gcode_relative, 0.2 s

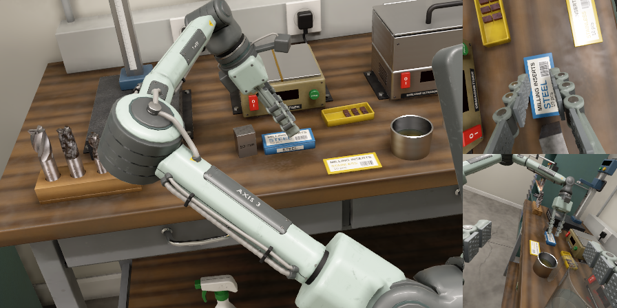R 392 -120 220, 13 99 -7, 98 -11 19, 116. L 574 261 54, 0 -48 -88, -100 -3 1, 28. Camera -320 373 627, 82 0 -58, -8 -99 -11

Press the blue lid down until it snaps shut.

T1 G91 G1 X0.0 Y-0.1 Z0.0
T2 G91 G1 X-6.3 Y-8.6 Z25.0 A-0.3 B-0.2 C6.1 S68.4
